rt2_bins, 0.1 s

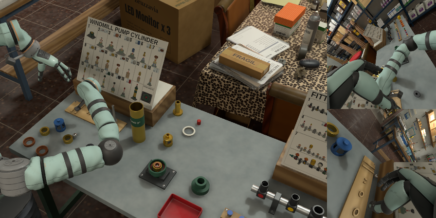R 594 -121 116, 22 -12 -97, 45 90 -1, 35, tips 13 15 104, 20 63 106, 5 63 105. L 412 -151 402, 0 0 -100, -50 87 0, 81, tips 13 10 103, 18 -89 104, 3 -90 105. Base. Camera -252 -999 1214, 62 38 -69, 51 -86 -1

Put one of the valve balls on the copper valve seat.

0 139 147 124 128 125 139 144 128 128 128 128 128 128 128 128 128 128 128 128 128 128 128 0 128 128 128 128 128 128 128 128 128 128 128 128
